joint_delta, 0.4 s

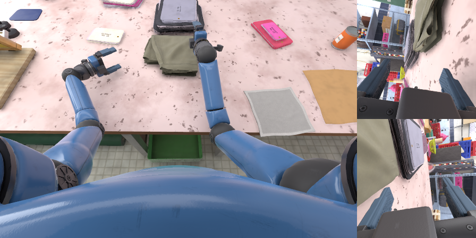R joints -12 29 92 -7 -47 -84, 781 -83 174, 95 12 -27, 27 3 96, 90. L joints 30 35 61 81 -78 -172, 713 330 90, 67 -73 -14, -10 10 -99, 90. Torso joints 490. Base. Head 0 64. Camera 92 0 645, 43 0 -90, 0 -100 0

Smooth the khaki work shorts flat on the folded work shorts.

R480418530433545566500 L500500499500500500500 B500500500
